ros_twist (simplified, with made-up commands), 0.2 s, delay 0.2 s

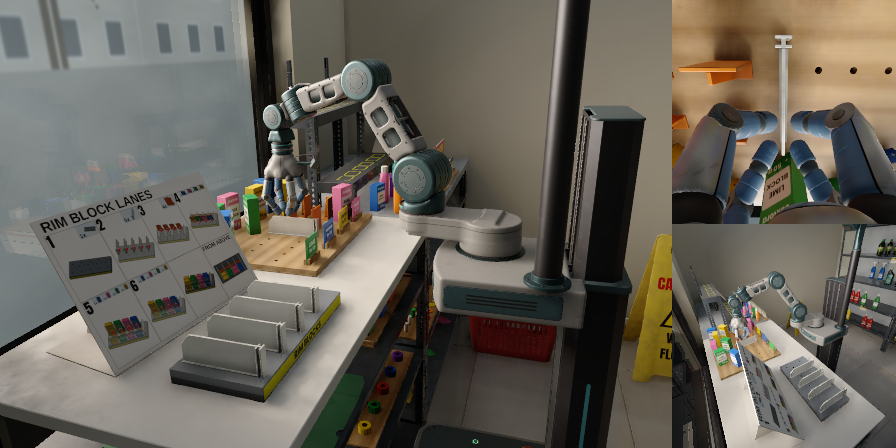R 635 -123 970, 0 0 -100, 72 70 0, 26, tips 0 -22 157, 23 0 157, 0 22 157, -23 0 157. Base. Camera 5 1202 1395, 32 -89 -31, -94 -33 -4

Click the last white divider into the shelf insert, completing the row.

twist: {linear: {x: 0.001, y: 0.000, z: -0.079}, angular: {x: 0.00, y: 0.01, z: -0.04}}
gripper: {position: 0.025}
thumb: {thumb_x: 0.000, thumb_y: 0.000, thumb_z: 0.000}
index: {index_x: 0.000, index_y: 0.000, index_z: 0.000}
middle: {middle_x: 0.000, middle_y: 0.000, middle_z: 0.000}
ring: {ring_x: 0.000, ring_y: 0.000, ring_z: 0.000}
cmd_vel: {linear: {x: 0.000, y: 0.000}, angular: {z: 0.00}}
